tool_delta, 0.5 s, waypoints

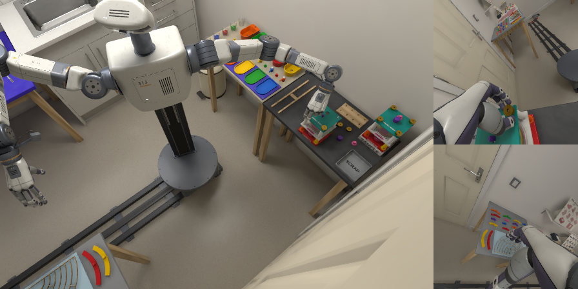R -672 872 311, 0 100 0, 30 0 -95, 96, tips 15 -12 123, 21 106 124, 4 106 125, -13 107 122, -28 104 102. L 390 1112 745, -1 100 0, 54 1 84, 21, tips 17 -28 124, 23 -66 126, 5 -61 125, -10 -43 56, -22 -42 50. Base. Camera 1276, -5 88 47, 100 6 0

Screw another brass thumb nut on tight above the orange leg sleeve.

R500499500500500500500 L503501500499499395512t499506500i501496499m501491500r500502506l500502504 B500500500
